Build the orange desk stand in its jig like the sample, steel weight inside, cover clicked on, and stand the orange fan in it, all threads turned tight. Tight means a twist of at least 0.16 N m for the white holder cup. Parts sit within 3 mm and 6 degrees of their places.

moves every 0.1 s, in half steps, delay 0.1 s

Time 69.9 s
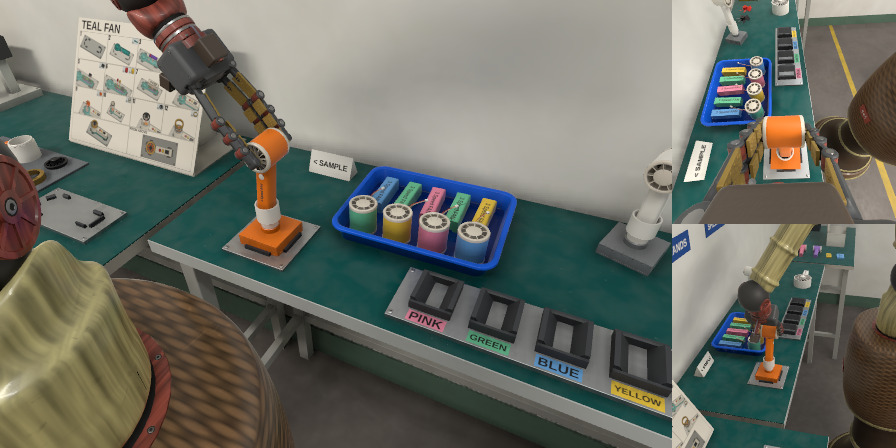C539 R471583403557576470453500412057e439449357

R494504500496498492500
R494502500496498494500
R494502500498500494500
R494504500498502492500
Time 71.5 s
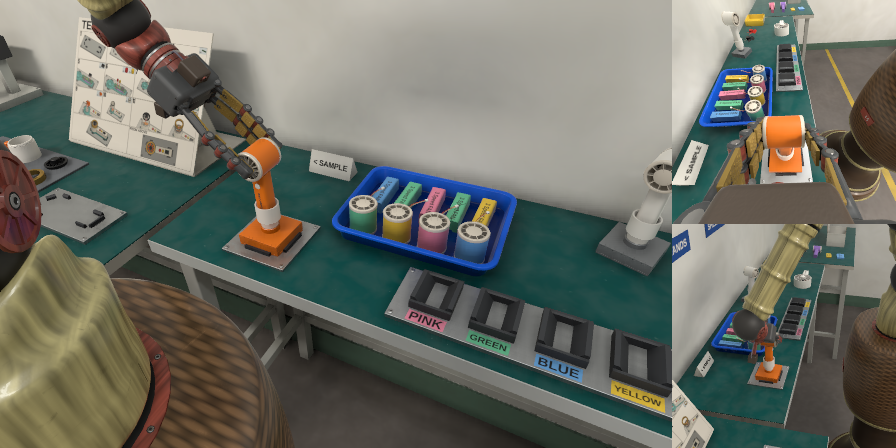C539 R467589405567566465454500411057e433459366

R500496498
hold
R500496498500500500521
hold
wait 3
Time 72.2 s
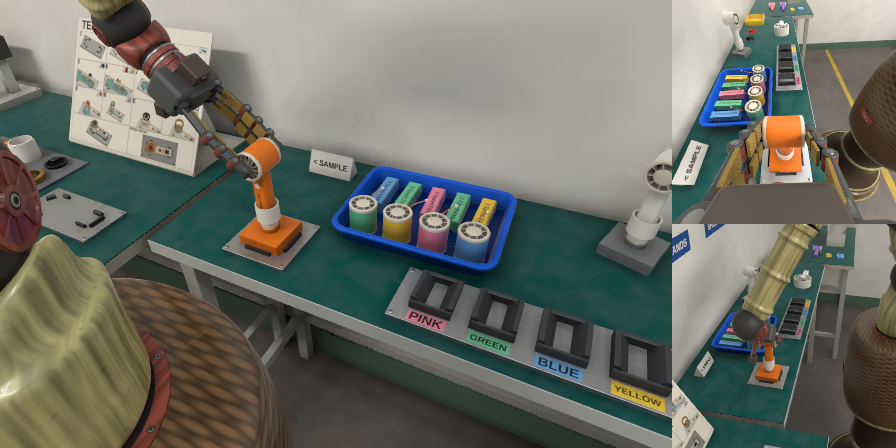C539 R467589405567566465454500411062e433459367

hold
hold
hold
hold
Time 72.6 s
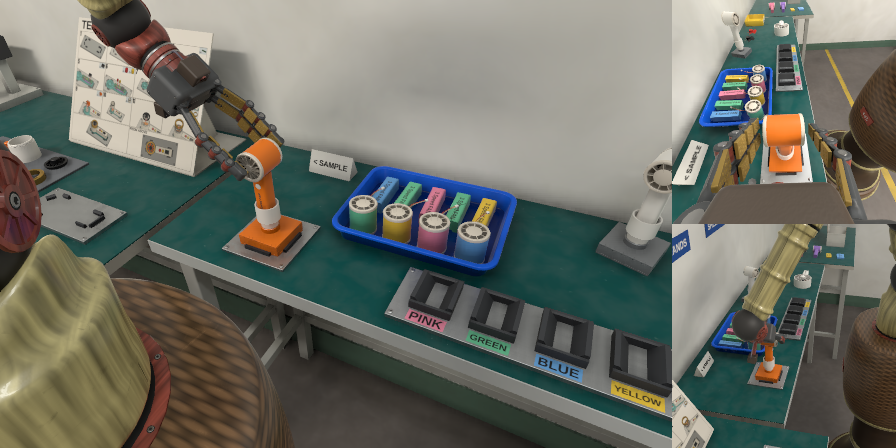C539 R467589405567566465454500411078e433459367

R498482498502500504500
R496462500506500510500
R492440496508492518500
R490426488511484522500
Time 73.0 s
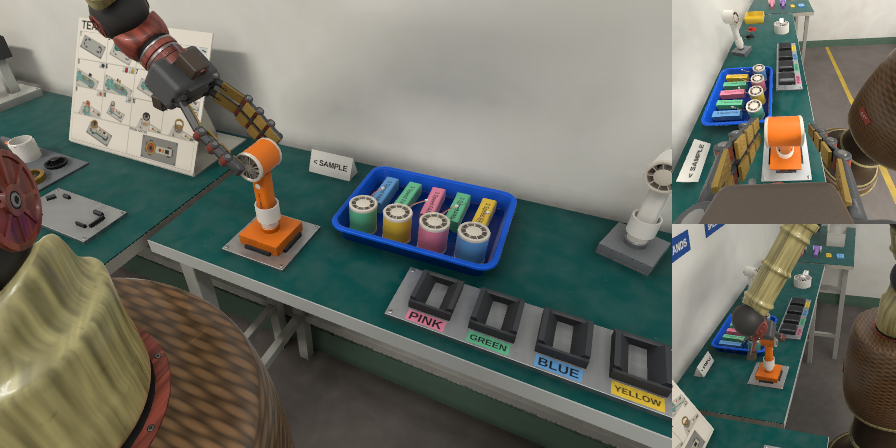C539 R466585406565568466454500411078e434455363

R487428478511472522500
R489444468508460518500
R493458466506456512500
R495462468506456508500
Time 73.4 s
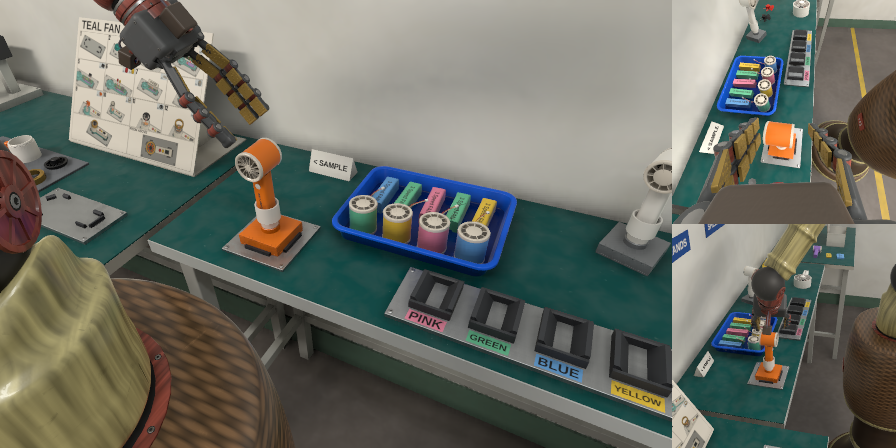C539 R463570401558580488477501403078e438437335

R495468474504464504500
R497476480504476502500
R500486488502486502500
hold
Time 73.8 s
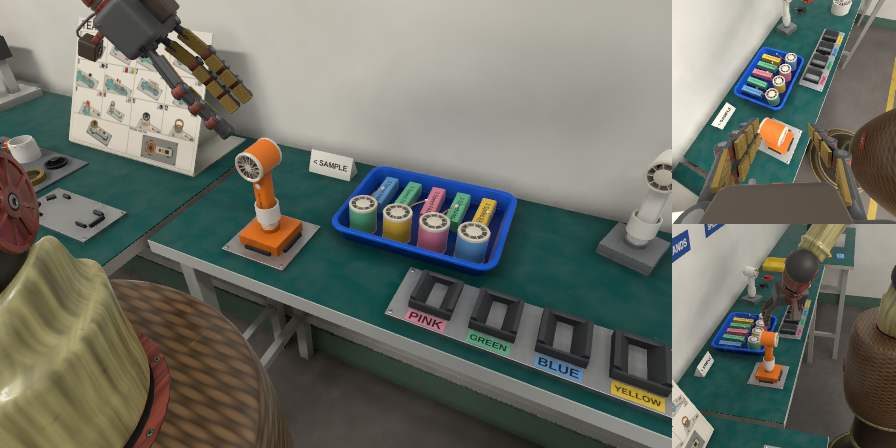C539 R463565396557582505501505400078e440432321

hold
hold
hold
R500496496
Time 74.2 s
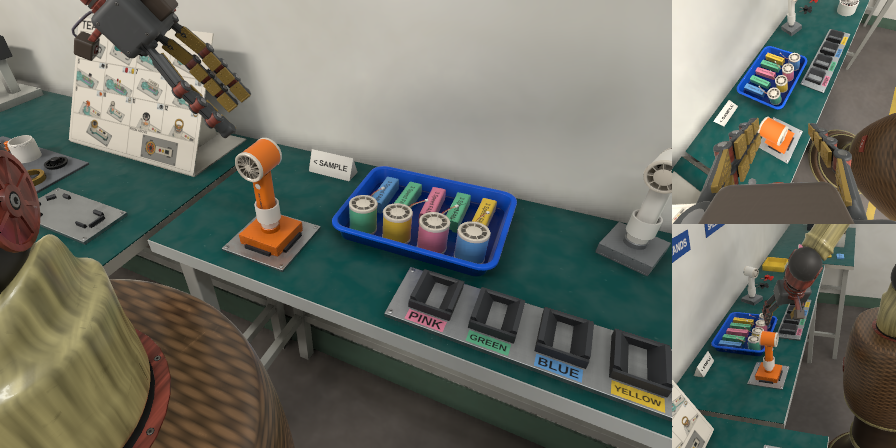C539 R463565396556582505502504400078e440432321

hold
hold
hold
hold
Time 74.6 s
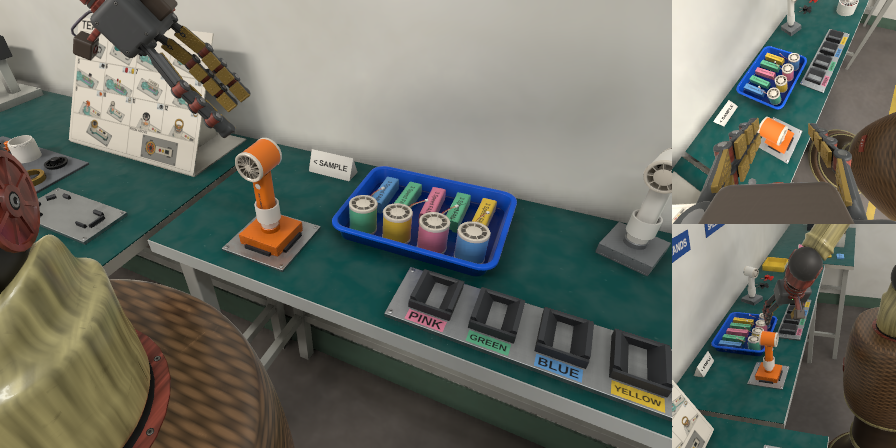C539 R462565396556583505502504400078e440432321

hold
hold
hold
hold
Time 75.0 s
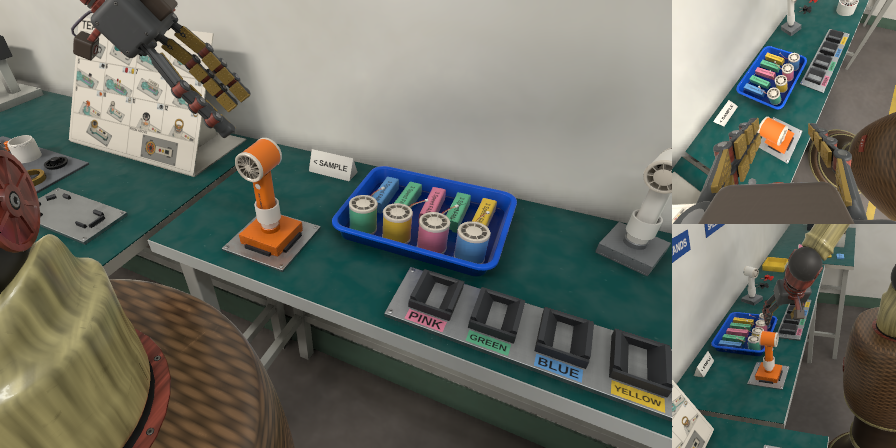C539 R462565396556583505502504400078e440432321

hold
hold
hold
hold
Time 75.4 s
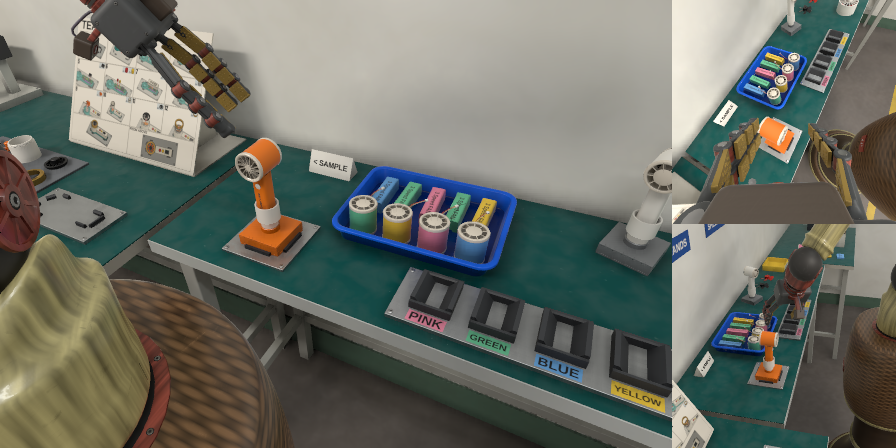C539 R462565396556583505502504400078e440432321

done
